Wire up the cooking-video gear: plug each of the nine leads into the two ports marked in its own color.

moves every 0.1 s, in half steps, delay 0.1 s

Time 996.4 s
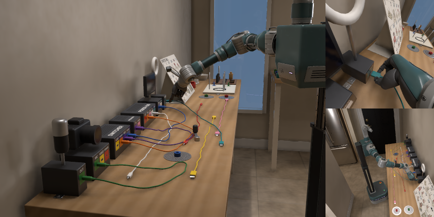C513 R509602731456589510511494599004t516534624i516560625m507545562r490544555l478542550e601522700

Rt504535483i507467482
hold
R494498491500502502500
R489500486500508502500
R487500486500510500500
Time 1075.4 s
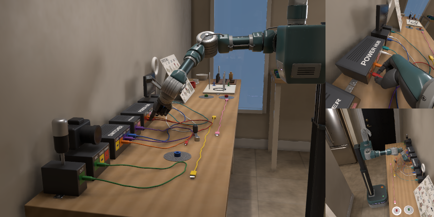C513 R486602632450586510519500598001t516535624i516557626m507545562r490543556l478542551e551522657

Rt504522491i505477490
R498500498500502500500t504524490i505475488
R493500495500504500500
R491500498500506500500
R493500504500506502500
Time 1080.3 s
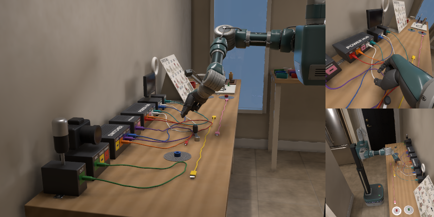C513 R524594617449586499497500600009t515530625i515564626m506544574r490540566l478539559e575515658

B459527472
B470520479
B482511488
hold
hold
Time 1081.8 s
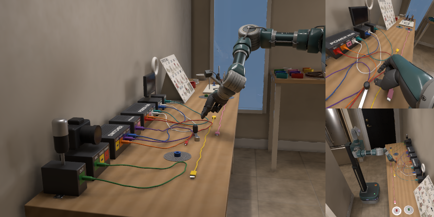C513 R542595613449586502505500600009t515530625i515564626m506544574r490540566l478539559e597515649

R487500476500458500500e514508530
R479502467500448500500e514506528
R472500461500440502500e513496524
R466496450500434502500
R464500444500434500500
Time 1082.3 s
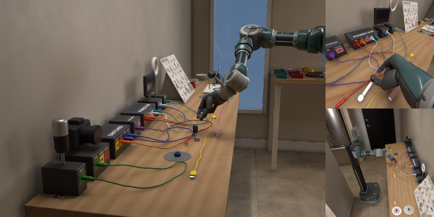C513 R537595606452586483468500595009t515530625i515564626m506544574r490540566l478539559e600515654

R462500442500434500500
R460502443500434500500
R461510447500434502500
R466518450500436502500
R471526459500442500500
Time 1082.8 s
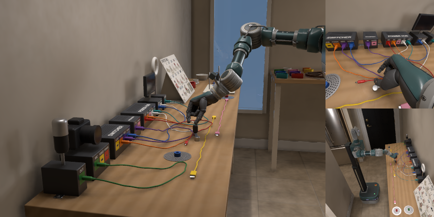C513 R528596592468586460422500562009t515530625i515564626m506544574r490540566l478539559e601513656

R477528468500450500500e498526498
R486526478498462500500e497532505
R491518485498476500500e501530504
R496506491498488500500
R499502494500496500500
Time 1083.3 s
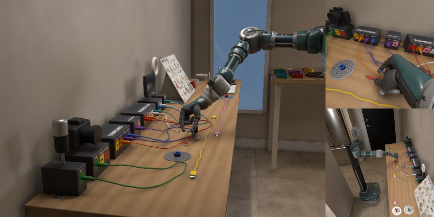C513 R524602584486586450404500528009t515530625i515564626m506544574r490540566l478539559e601519656

hold
hold
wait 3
R502500500
hold
hold
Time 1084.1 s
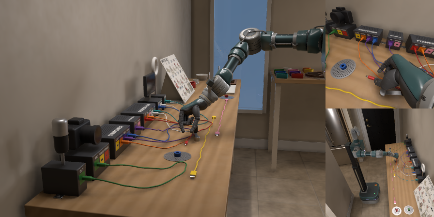C513 R523602584487586450403500526009t515530625i515564626m506544574r490540566l478539559e601519656

hold
R500506490500494500500
R496516482500488500500e494520489
R495528473500480500500e490528482
R494536471500478500500e490538480
R495534476500484502500e495536485
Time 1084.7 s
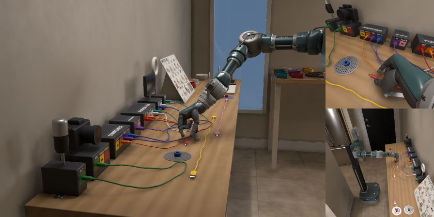C513 R523606581492586449401501517009t515530625i515564626m506544574r490540566l478539559e600522654

R499534486e501544494
R501522496e504540501
R502516500500500500500e507530505
R502508500e502516500
Re497508495
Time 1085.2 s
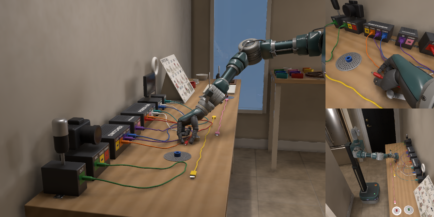C513 R522612579494585448401500511009t516530625i515564626m506544574r490540566l478539559e600531653

hold
hold
Rt498501500
Rt499505500i501494500
R502506500
R502504502t499506500i501493500
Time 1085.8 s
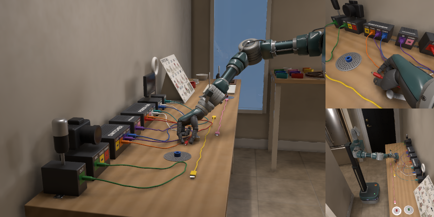C513 R522612579494585448401500511007t516530625i516562626m506544574r490540566l478539559e600531653

Rt498507499i500493499
Rt498507499i500494499
Rt498504499i500496499
Rt499509497i502492497m500500498r500500499l501500499
Rt499515494i502486494m500500497r500500497l501500497
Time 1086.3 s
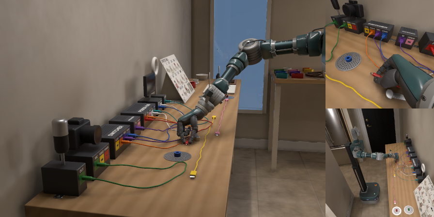C513 R522612579494585448401500511002t517533625i516556626m506544574r490540566l478539559e600531653

R502496500t500524490i504479490
R502486500t501527489i505476489m500500497r500500497
R507474496t501522491i504478490m500500497r500500497l501500498
R513470495t501514495i503485494m500500497l501501498
R511476496t500511497i502488496m500500497r500500497l501501498
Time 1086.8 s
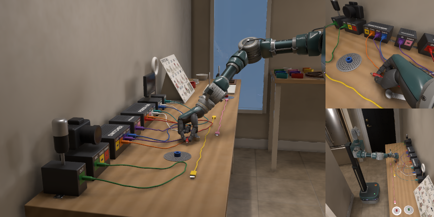C513 R523609579494586449401500511000t516536624i516556626m506544570r490540562l479539556e600529654

Rm500500497r500500497l500500498
Rm500500497l500500498
Rt501512496m500500497r500501497l500500498
hold
R501498496500502500500m500500497l500501499
R497494495500508500500
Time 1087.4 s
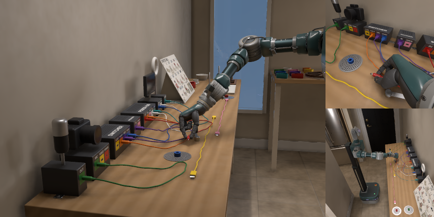C513 R524607579494586449401500512000t516535624i516556626m507544565r490541558l479540552e601527655

R492486491500518500500t502512496m500501498r500501499l500501499
R485478489498528500500
R481472485496538501500
R478468484495548503500r499501499l500501499
R478470482495554503500t501513496i502486495
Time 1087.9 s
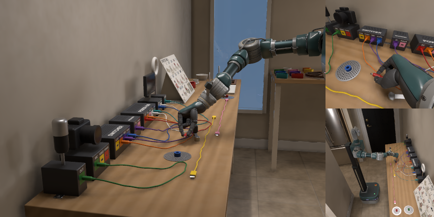C513 R520603577485585449404500529000t516535624i516556626m507545563r490542557l478541551e600530654

R478474480496554503500r499501499
R478480480496554503500t502515495i503484493
R478482480497554505500t502513496i503486495r500501500
R480482480495554505500
R477482478497554505500t502516495i503484494e484528420
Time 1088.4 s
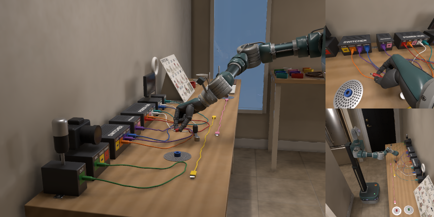C513 R513597574461582459428500569000t516535624i516556626m507545563r490543556l478542550e596535642

R480484480497550505500t501513496i501486494e488532419
R482488481499546504500t502513496
R487488486499536504500t502511496i500487495
R492490489499526504500t502513496
R497494496500514502500t502512496i502488495
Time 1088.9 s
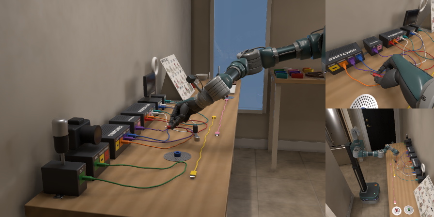C513 R508593570444580476461500592000t517535624i516556626m507545563r490543556l478542550e592540623

hold
R502498500
Ri502488496
hold
hold
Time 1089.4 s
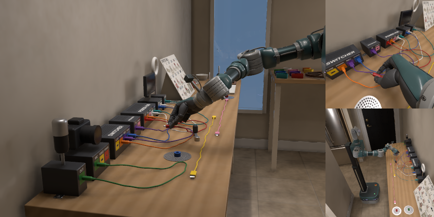C513 R507592569442579480467500594000t517535624i516556625m507545563r490543556l478542550e592540620

hold
hold
B500501500
B500507499
B499516499
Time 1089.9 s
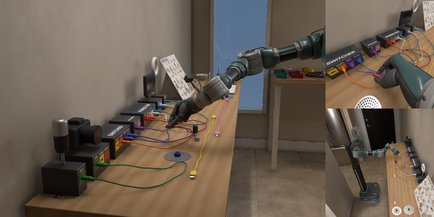C513 R507592569442579480467500594000t517535624i516556626m507545563r490543556l478542550e592540620

B498528498
B497538497
B496547496
R501500496500502500500 B495553496
B495558496
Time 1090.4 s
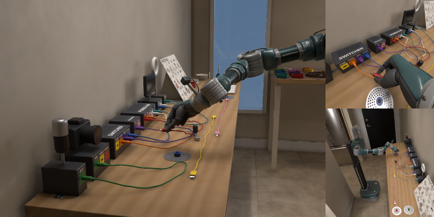C513 R503592554442579480468500595000t517535624i516556626m507545563r490543556l478542550e589540606

B495562495
B495564494
B495565494
B495563495
B496560496
